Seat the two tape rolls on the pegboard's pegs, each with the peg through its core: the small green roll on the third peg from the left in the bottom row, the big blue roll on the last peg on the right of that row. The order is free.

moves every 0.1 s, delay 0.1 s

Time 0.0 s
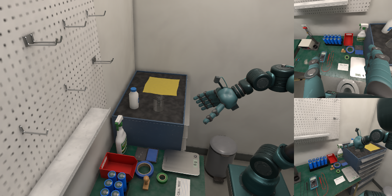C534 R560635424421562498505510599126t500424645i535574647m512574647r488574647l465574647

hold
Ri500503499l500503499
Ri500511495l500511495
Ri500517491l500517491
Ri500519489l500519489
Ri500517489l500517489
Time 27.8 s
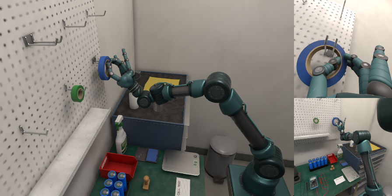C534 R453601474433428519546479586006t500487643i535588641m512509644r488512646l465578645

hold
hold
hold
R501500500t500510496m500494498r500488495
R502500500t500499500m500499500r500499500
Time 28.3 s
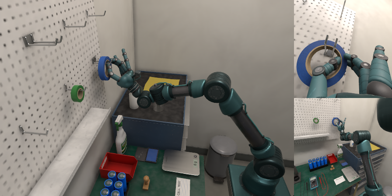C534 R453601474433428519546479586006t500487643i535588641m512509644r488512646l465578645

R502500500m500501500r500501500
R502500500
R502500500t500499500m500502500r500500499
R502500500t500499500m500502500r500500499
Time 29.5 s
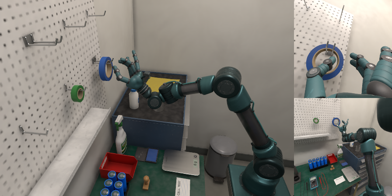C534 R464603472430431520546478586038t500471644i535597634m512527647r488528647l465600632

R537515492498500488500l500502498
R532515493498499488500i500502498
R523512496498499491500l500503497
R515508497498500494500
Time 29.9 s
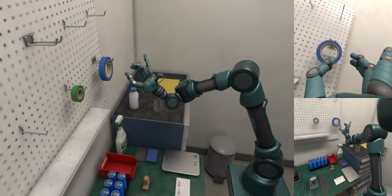C534 R480610469419445521541473587040t500470644i535602630m512528647r488528647l465600632

R507504499499500496500i500502498
Rl500504497
hold
Rl500503497
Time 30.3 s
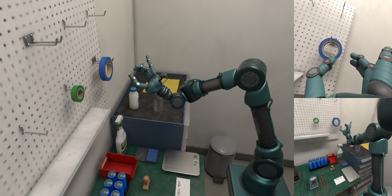C534 R483611469417449522540472587040t500470644i535600631m512528647r488528647l465600631

Rl500501499
hold
hold
hold
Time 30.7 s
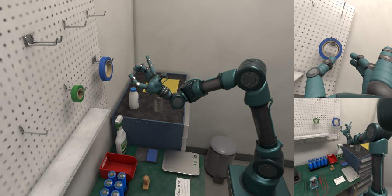C534 R483611469417449522540472587040t500470644i535601631m512528647r488528647l465603629

hold
hold
hold
hold
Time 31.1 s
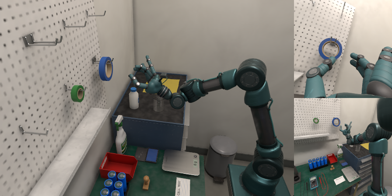C534 R483611469417449522540472587040t500470644i535601631m512528647r488528647l465603629

done
